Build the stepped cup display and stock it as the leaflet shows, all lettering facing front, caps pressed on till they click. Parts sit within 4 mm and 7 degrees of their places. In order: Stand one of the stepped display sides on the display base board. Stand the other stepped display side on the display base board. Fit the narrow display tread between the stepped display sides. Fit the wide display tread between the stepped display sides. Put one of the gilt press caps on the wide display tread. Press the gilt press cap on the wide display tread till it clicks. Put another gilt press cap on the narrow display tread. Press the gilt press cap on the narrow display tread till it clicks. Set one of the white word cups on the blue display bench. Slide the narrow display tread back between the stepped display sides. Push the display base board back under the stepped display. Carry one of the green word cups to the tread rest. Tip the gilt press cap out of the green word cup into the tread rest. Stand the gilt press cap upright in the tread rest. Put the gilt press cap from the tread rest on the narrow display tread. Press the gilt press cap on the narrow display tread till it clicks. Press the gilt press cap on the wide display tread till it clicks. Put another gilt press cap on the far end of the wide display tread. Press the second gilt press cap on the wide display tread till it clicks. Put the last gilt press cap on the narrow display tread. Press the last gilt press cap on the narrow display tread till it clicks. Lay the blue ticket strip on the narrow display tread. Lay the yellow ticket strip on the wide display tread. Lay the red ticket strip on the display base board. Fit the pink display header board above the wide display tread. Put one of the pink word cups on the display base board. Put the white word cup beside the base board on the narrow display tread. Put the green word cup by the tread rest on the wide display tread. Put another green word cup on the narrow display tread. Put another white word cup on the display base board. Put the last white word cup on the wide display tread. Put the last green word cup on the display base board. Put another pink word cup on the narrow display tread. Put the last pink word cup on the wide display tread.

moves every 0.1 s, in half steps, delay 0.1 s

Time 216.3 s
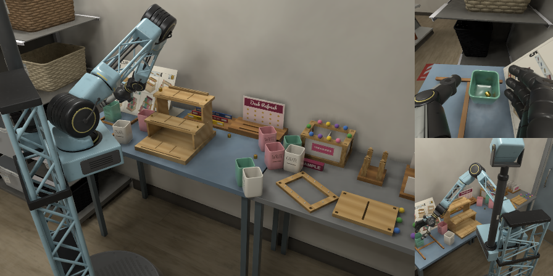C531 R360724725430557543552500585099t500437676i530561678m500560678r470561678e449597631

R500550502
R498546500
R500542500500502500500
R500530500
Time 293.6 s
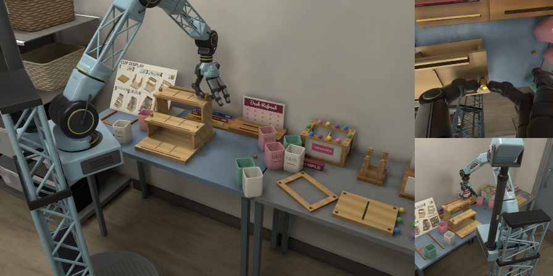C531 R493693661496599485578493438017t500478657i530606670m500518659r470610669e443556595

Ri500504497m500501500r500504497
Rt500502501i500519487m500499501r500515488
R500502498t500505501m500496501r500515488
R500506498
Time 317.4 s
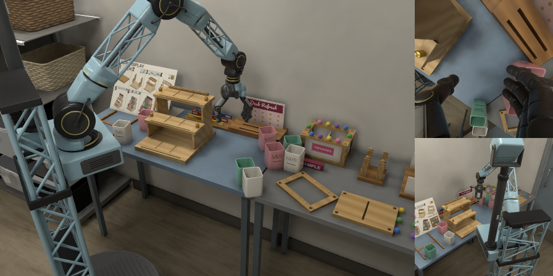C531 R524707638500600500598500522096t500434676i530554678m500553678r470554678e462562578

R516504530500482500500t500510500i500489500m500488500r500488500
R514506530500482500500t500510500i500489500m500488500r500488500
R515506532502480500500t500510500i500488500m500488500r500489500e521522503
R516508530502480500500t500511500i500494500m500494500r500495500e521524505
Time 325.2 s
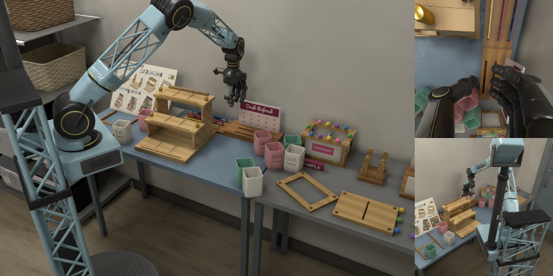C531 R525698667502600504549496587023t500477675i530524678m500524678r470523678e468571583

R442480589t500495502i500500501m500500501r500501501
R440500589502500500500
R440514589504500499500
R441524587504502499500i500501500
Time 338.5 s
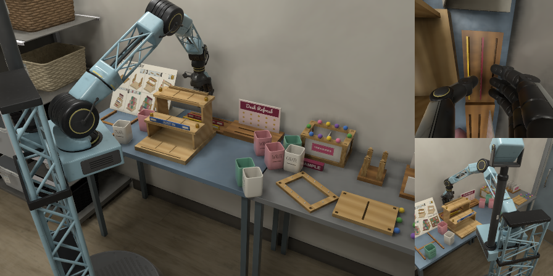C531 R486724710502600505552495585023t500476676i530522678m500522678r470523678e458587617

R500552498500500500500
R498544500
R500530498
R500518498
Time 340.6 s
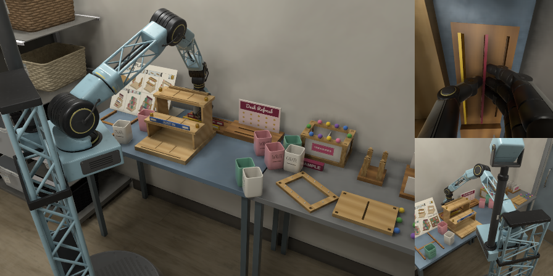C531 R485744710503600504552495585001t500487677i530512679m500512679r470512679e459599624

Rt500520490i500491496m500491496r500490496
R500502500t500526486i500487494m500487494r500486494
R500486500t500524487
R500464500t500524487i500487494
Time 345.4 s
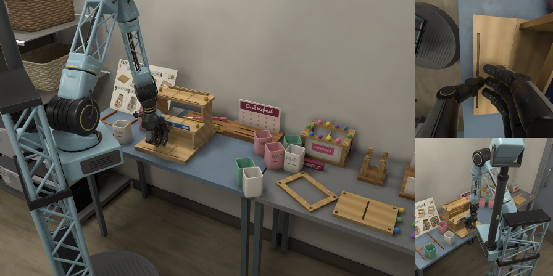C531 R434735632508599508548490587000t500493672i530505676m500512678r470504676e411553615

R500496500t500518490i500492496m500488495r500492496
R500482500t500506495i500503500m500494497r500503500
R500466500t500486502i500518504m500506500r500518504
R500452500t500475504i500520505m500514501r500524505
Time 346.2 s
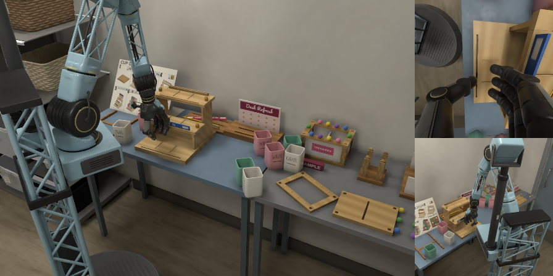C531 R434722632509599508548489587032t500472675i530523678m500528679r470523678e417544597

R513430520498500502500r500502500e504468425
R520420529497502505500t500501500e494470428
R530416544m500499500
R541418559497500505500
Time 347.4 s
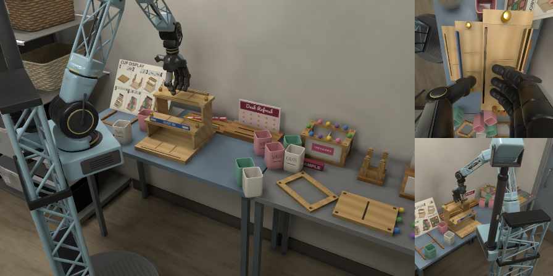C531 R461682673502600500550499587031t500472675i530525678m500526678r470526678e429544586

R566490594496502503500
R564502596
R561522592498500500500
R559544587498502502500
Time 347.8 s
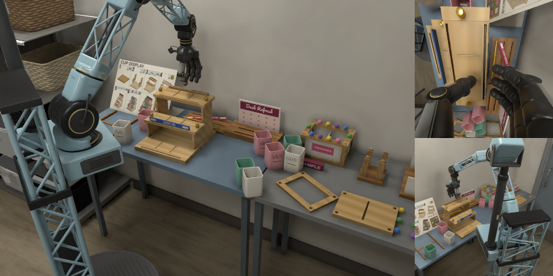C531 R473681691500600498551502586030t500472675i530525678m500526678r470526678e437553597

R551568574498502502500e552588569
R541588561e547586562
R528602543500500500500
R518610528498500500500
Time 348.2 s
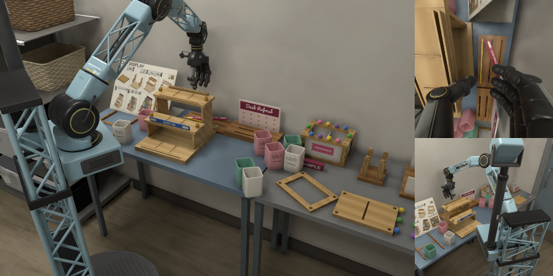C531 R483695706497600495551505586030t500472675i530525678m500526678r470526678e448571612

R510604517498502500500
R505590507
R495572493502500500500
R487562480
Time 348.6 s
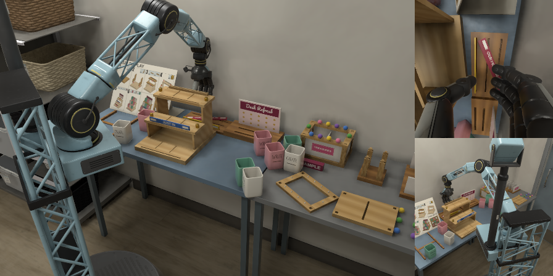C531 R485716709496600494552507585030t500472675i530525678m500526678r470526678e453586621

R482558470
R481558466500500500500
R486554474
R494546487
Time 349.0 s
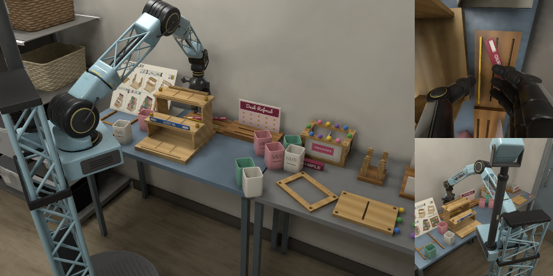C531 R481730703496600494552507585030t500472675i530525678m500526678r470526678e454589622

R497530496
R500518500
R500506500
R500502500
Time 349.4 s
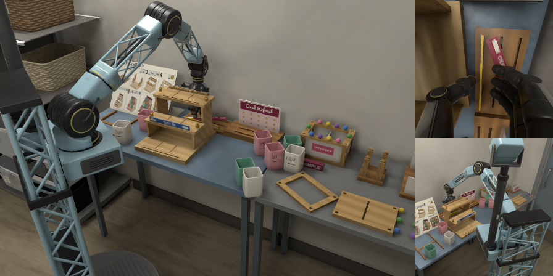C531 R481734702496600494552507585030t500472675i530525678m500526678r470526678e455591623

hold
hold
R493516493t500502501i500497500m500497500r500497500
R488534486t500504501i500495500m500495500r500495500
R490544487t500504500i500495500m500495500r500495500
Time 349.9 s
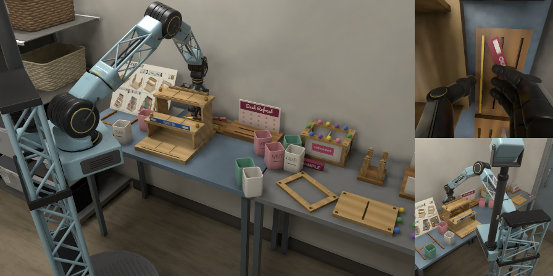C531 R480738701496600494552507585027t500473676i530523678m500523678r470524678e455592624

R497540494t500505500i500495500m500495500r500495500
R500530498t500506500i500495500m500495500r500495500
R500516500502500500500i500495500m500495500r500495500e506510501
R498506500t500505500i500495500m500495500r500495500e506504497
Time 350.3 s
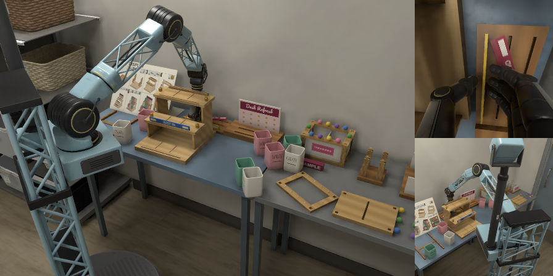C531 R480744700496600494552507585015t500479676i530517678m500517678r470517678e456596625

R498504498t500505500i500495500m500495500r500495500e502502500
Rt500505500i500495500m500495500r500495500e502502500
Rt500505500i500495500m500495500r500495500
Rt500505500i500495500m500495500r500495500
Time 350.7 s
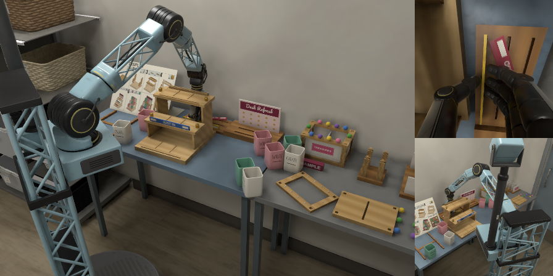C531 R479744701497600495552506585004t500484676i530511678m500512678r470512678e456596625

Rt500505500i500495500m500495500r500495500
Rt500505498i500497499m500498499r500498499
Rt500515493i500493497m500494497r500494497
Rt500523487i500489494m500489494r500489494
Rt500524487i500487494m500487494r500488494
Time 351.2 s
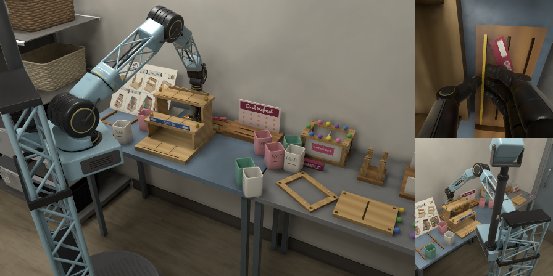C531 R479744701496600495552506585001t500486676i530510678m500510678r470510678e456596625

R500498498t500524487i500486494r500487494
R502478502r500487495
R505452507t500523488
R513424518
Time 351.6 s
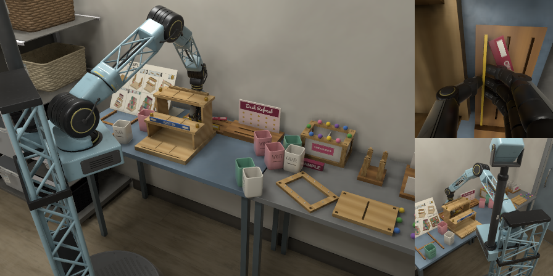C531 R480742701496600495552507585000t500487675i530509678m500510678r470510678e456593624

R518410530
R521408533
R519414532
R513430520
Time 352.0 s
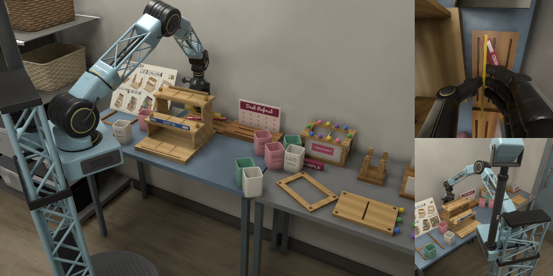C531 R483726706496600495552506585000t500487675i530509678m500510678r470510678e454589622

R508442511500500498500
R500434500502500498500
R493416493503498495500e483446466
R488402484505498495500
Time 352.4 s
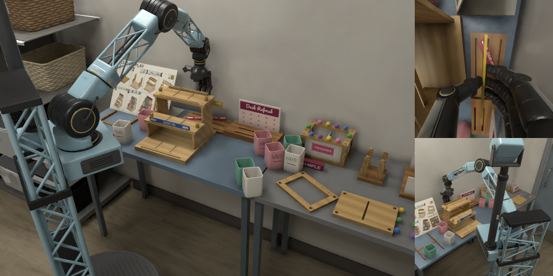C531 R484712709497600495552506585000t500487675i530509678m500510678r470510678e451583620

R480400472505498495500
R468404462505498495500
R459412451505498495500
R451426438504498497500
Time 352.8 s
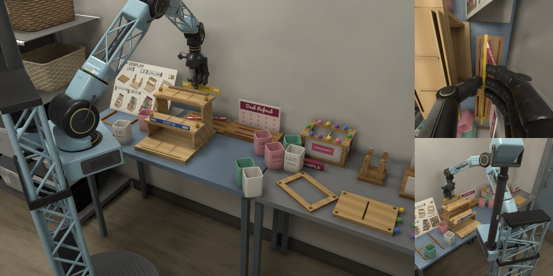C531 R480691703501600500551500586000t500487675i530509678m500510678r470510678e445567609

R444440429504498497500
R439456422503498495500
R436466420505498495500
R436480420504498497500
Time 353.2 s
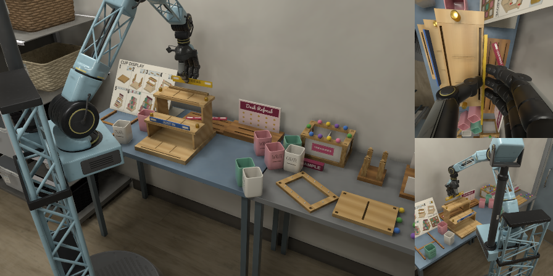C531 R467678687506600504549493587000t500487675i530509678m500510678r470510678e430546590

R441496427504498497500
R461518449
R478532473500500500500
R493538491500500500500
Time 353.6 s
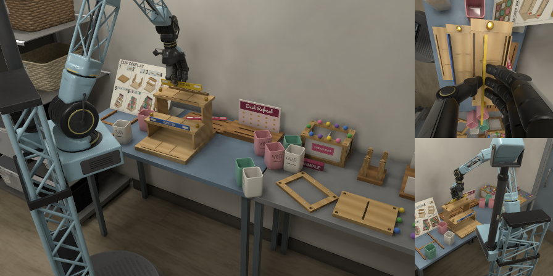C531 R457677675508599508548489587000t500487675i530509678m500510678r470510678e422539583

R498532498
R500520500
R502514500
R500510500m500487494r500486493
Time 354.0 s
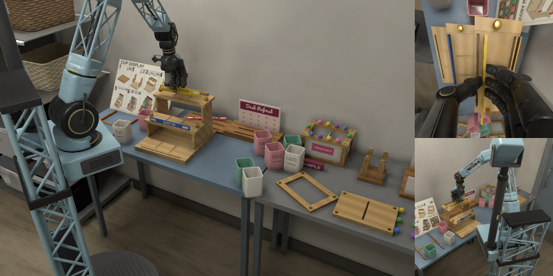C531 R456684674508599508548489587000t500487675i530509678m500510678r470510678e424541585

hold
R500502498
hold
hold
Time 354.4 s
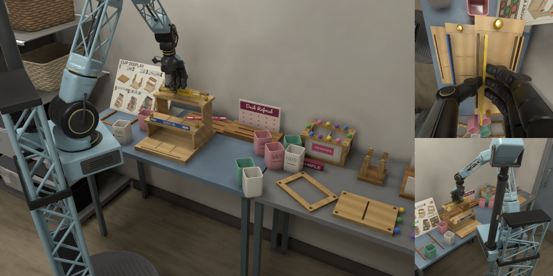C531 R456685674508599508548489587000t500487675i530509678m500510677r470509677e424541585

hold
R493502491496500501500
R488506484492500503500
R490508487
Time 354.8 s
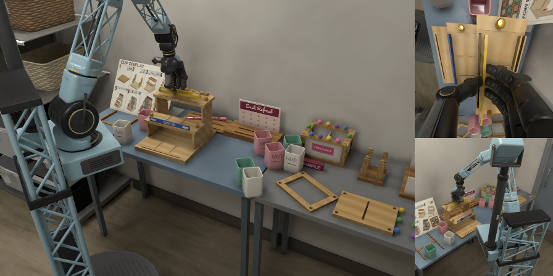C531 R455686672508600506548491587000t500487675i530509678m500510677r470509677e424541586

R495508495
R500508500
R500506500
R500506500
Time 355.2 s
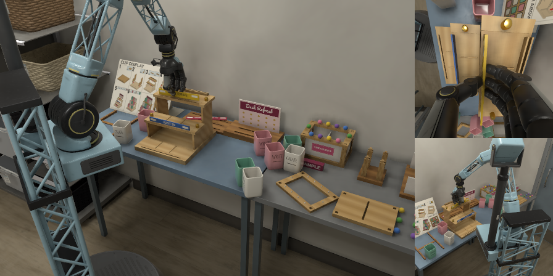C531 R455688671507600504548493588000t500487675i530509678m500510677r470509677e424542586

R500508500
R500508500
R500508500
hold
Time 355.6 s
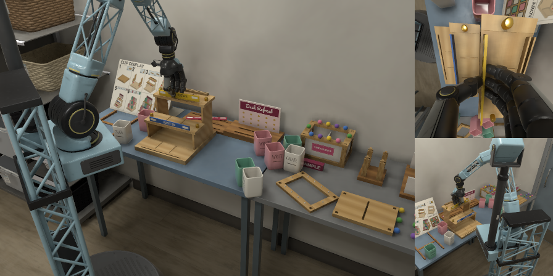C531 R455689671507600504548493588000t500487675i530509678m500510677r470509677e425542587

R500502500
hold
hold
R496500501
R492500503
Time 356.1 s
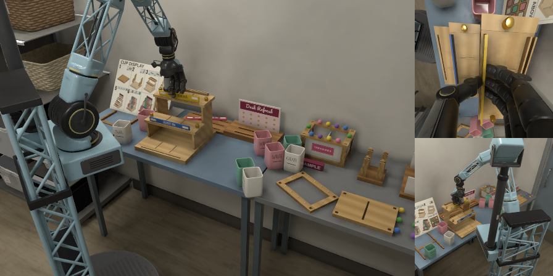C531 R455690671507600504548493587000t500487675i530509678m500510677r470509677e425543588

R494504503
R500508500500500502500
R504510497503500506500e522506495
R506508497505500505500e525506490
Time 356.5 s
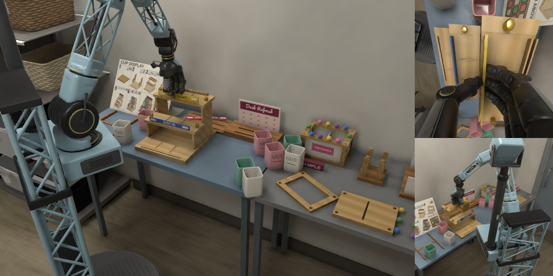C531 R454691672505600505548493587000t500487675i530509678m500510677r470510677e427543588

R504506497503500504500e515504494
hold
Rt500522489i500485493r500486494
hold
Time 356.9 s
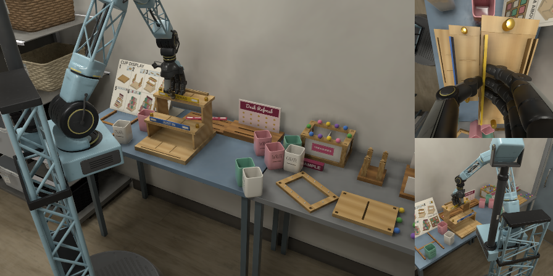C531 R454692672503600506548493587000t500487675i530509678m500510677r470509677e429544587

Rt500517492i500489495m500490496r500490496
R500502498t500506498i500496499m500497499r500496499
R500500498t500499500i500501500m500501500r500501500
hold
Rt500499500i500501500m500501500
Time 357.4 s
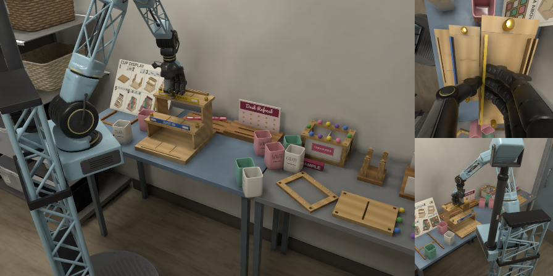C531 R454692671503600506548493587001t500486676i530510678m500510678r470510678e428544587

Rr500501500
Rt500497500i500503500m500503500r500503500
Rt500493500i500509500m500508500r500508500
Rt500489500i500511500m500510500r500509500
Rt500493500i500508500
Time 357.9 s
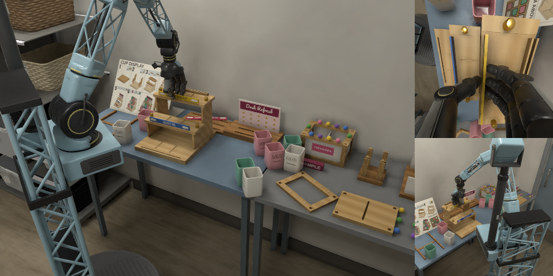C531 R454692671503600506548493587008t500483676i530514678m500514678r470514678e429544587

Rm500504500
R500498500
R500482500t500497500i500504500m500504500r500504500
R500462500t500496500r500505500
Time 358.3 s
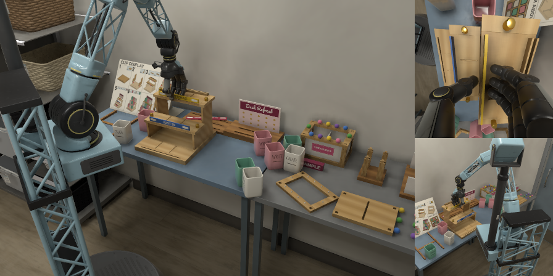C531 R454691671503600506548493587022t500476676i530522678m500522678r470521678e428543586

R503450504500502500500r500504500
R507448509498506500500
R516456526496514503500
R524464541495524505500
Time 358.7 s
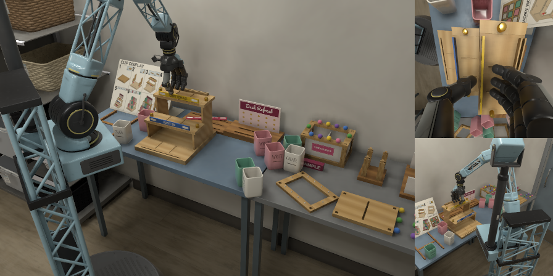C531 R455681673503600505551494586029t500472676i530525678m500525678r470525678e425541584

R531472548495530505500
R531474546495532505500
R523478535494524503500
R515486524496516503500
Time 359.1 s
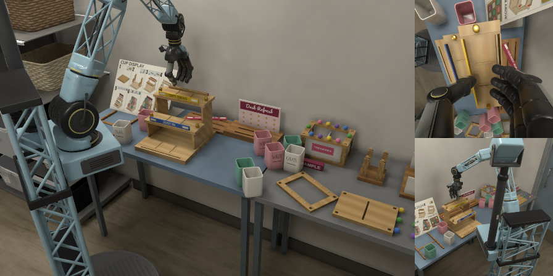C531 R461675682500600501568499573029t500472676i530525678m500525678r470525678e428545590

R508494513
hold
hold
hold
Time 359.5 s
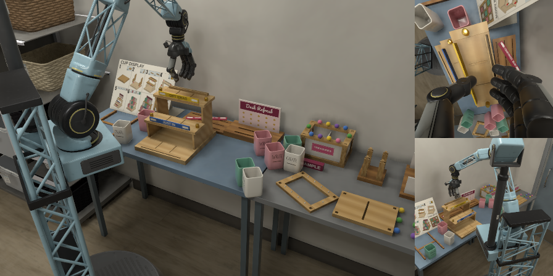C531 R462674684500600500571501570029t500472676i530525678m500525678r470525678e429546592

hold
Rt500494502i500510503m500507502r500510503
Rt500474507i500536505m500526506r500536506
Rt500455505i500569496m500545504r500569496
